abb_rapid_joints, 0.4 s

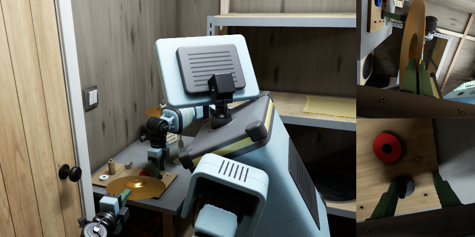R joints 119 56 -91 122 -92 89 -109, 433 -243 32, 0 0 -100, -8 -100 0, 56. L joints 43 47 -16 123 -47 54 -155, 398 127 149, 0 -100 7, 1 7 100, 1. Torso joints 373. Base. Camera -47 956 726, 29 -90 -33, -95 -30 -2
T_ROB_R: MoveAbsJ [118.6,56.0,-91.4,122.2,-91.9,88.5,-109.1], vmax, fine, tool0;
T_ROB_R: g_MoveTo 56.2;
T_ROB_L: MoveAbsJ [42.8,47.3,-16.3,123.0,-47.1,54.3,-155.1], vmax, fine, tool0;
T_ROB_L: g_MoveTo 1.4;
Set_torso [372.9];
Set_base [0.0,0.0,0.0];

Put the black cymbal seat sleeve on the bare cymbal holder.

T_ROB_R: MoveAbsJ [118.9,52.6,-90.9,122.5,-91.9,89.8,-105.3], vmax, fine, tool0;
T_ROB_L: MoveAbsJ [42.7,47.1,-16.3,123.0,-47.0,54.3,-155.2], vmax, fine, tool0;
T_ROB_L: g_MoveTo 0.0;
Set_base [-0.1,0.0,0.0];
